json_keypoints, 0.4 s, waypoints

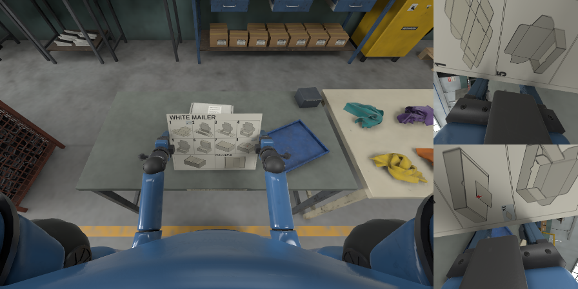R 570 -214 133, 87 0 -50, 50 0 87, 66. L 566 234 134, 86 1 -50, -50 0 -87, 66. Base. Head 0 58. Camera 99 0 841, 53 0 -85, 0 -100 0
{"right": {"points": [466.6, -214.3, 193.5, 548.8, -214.6, 96.0, 592.1, -214.2, 170.8]}, "left": {"points": [462.4, 233.1, 194.4, 544.6, 234.1, 97.0, 587.7, 234.2, 171.3]}, "base": [0.0, 0.0, 0.000], "head": [0.001, 1.013]}

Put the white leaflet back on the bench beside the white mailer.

{"right": {"points": [462.9, -223.9, 198.7, 545.0, -223.8, 101.1, 588.4, -223.5, 175.8]}, "left": {"points": [459.8, 242.9, 198.7, 542.0, 243.4, 101.3, 585.1, 243.6, 175.6]}, "base": [-0.2, -0.1, 0.000]}
